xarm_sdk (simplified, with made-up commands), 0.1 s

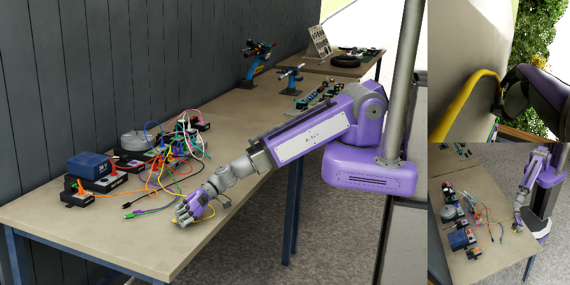R 590 331 3, 78 20 -59, -19 98 7, 5, tips 16 31 104, 18 65 105, 7 36 87, -9 31 78, -18 32 70. Base. Camera 87 1556 805, 27 -89 -37, -95 -30 1
arm.set_servo_cartesian([589.8, 331.5, 3.1, 172.9, 53.7, -174.7])
arm.set_gripper_position(44)
arm.move_thumb(16.2, 30.8, 103.6)
arm.move_index(17.8, 65.2, 105.2)
arm.move_middle(6.6, 36.1, 86.9)
arm.move_ring(-8.5, 31.3, 78.0)
arm.move_little(-18.5, 32.0, 70.1)
base.move(0.0, 0.0, 0.0)

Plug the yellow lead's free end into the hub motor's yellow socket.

arm.set_servo_cartesian([589.2, 331.4, -0.5, 172.9, 53.6, -174.6])
arm.set_gripper_position(52)
arm.move_thumb(18.5, 30.0, 104.6)
arm.move_index(17.7, 64.4, 104.6)
arm.move_middle(6.5, 36.1, 87.0)
arm.move_ring(-8.5, 31.2, 77.8)
arm.move_little(-18.3, 32.5, 70.7)
